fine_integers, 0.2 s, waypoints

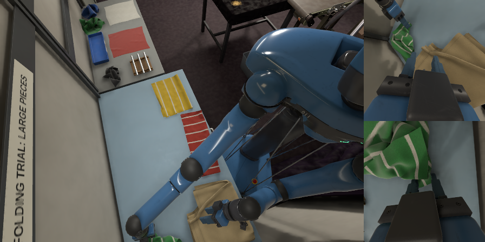R 764 -300 820, 21 25 -95, 75 -67 -1, 36. L 523 -133 958, 51 -43 -74, -81 4 -58, 43. Base. Camera 505 -236 1826, -31 -26 -91, -58 81 -4
76369,-29986,82015,-27102,-12106,-4483,3556,52263,-13350,95798,-18024,21670,-10651,4277,0,0,0

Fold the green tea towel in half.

76171,-29819,81869,-27099,-12106,-4482,2556,52244,-13342,95807,-18027,21672,-10651,4277,10,12,5
